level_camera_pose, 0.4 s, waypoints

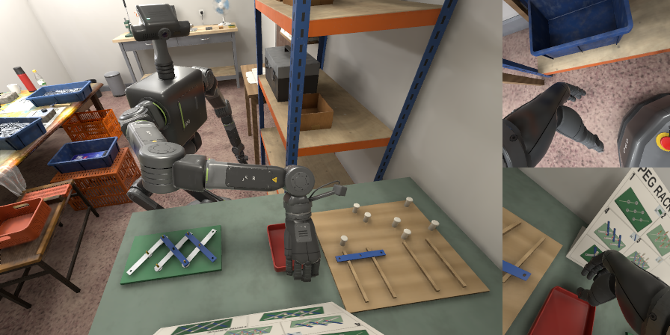R 101 560 277, 0 100 0, 6 0 -100, 25, tips 15 27 125, 21 67 125, 4 67 125, -13 68 122, -28 69 109. L -140 1124 1240, -40 84 -37, -73 -53 -42, 96, tips 15 12 123, 21 -106 124, 4 -106 125, -13 -107 122, -28 -104 102. Base. Camera 1472, -4 65 76, 100 6 0
R525640319500600500506500400025t500500500i500500500m500500500r500500500l500500500 L465781560460584463427447458096t500500500i500500500m500500500r500500500l500500500 B500500500

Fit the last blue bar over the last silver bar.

R526640319500600500506500400026i500501500r500501500l500499500 L465781560460584463427446458096 B573471589
